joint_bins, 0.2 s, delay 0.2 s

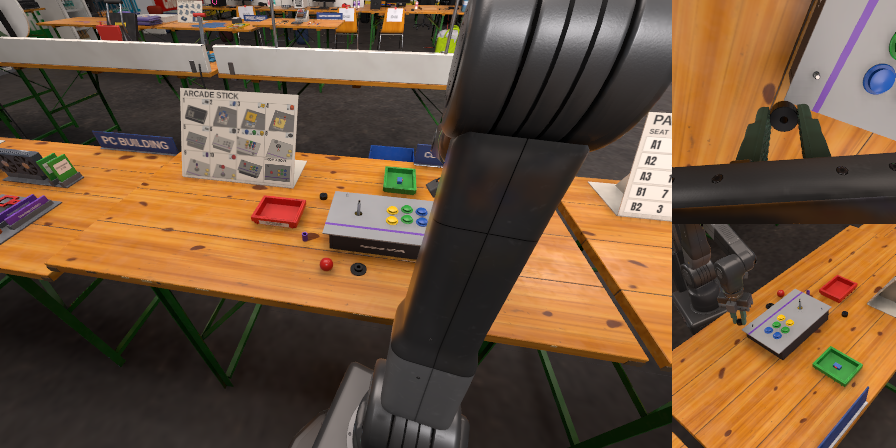R joints -10 18 97 1 65 -123, 455 4 107, 0 1 -100, 73 68 1, 25. Torso joints 380. Base. Camera -94 37 569, 67 33 -67, 45 -90 0

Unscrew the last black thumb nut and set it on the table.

135 128 131 128 124 193 34 128 128 128 128
